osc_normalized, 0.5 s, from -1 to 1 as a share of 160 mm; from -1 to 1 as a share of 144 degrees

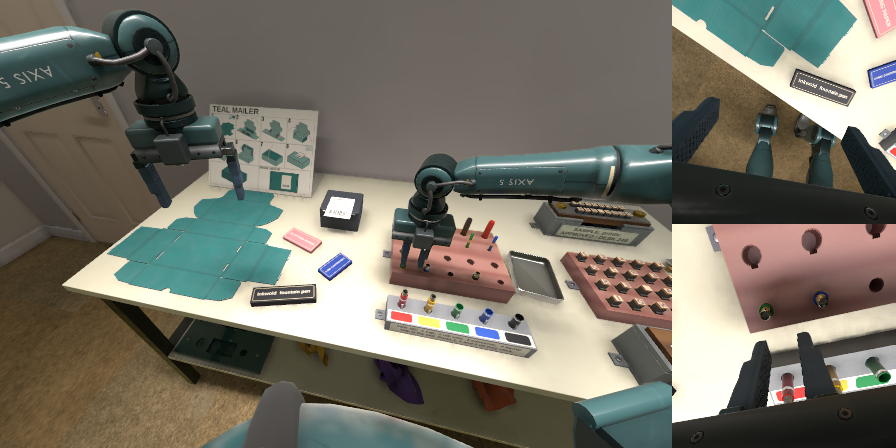R 450 -253 99, 0 0 -100, -39 -92 0, 25. L 506 139 281, 0 0 -100, 0 -100 0, 110. Base. Camera 113 -16 514, 76 -14 -64, -19 -98 0

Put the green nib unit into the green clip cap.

[0.142, 0.015, -0.176, 0.000, 0.000, 0.000, 0.54, 0.000, 0.000, 0.000, 0.000, 0.000, 0.000, -1.00, 0.000, 0.000, 0.000]
